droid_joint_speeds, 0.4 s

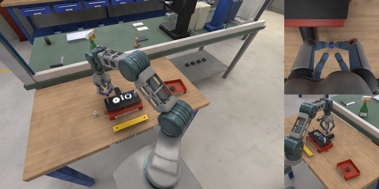R joints 47 -69 46 65 0 68 -18, 630 63 52, 0 0 -100, 77 64 0, 37, tips 0 -28 157, 28 0 157, 0 28 157, -28 0 157. Torso joints 560. Base. Camera 8 126 688, 56 -31 -76, -48 -88 0

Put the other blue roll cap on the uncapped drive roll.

[0.00, 0.00, 0.04, 0.02, 0.00, -0.05, 0.00, 0.77, 0.000, 0.000, 0.000, 0.000, 0.000, 0.000, 0.000, 0.000, 0.000, 0.000, 0.000, 0.000, 0.000, 0.000, 0.000, 0.000]
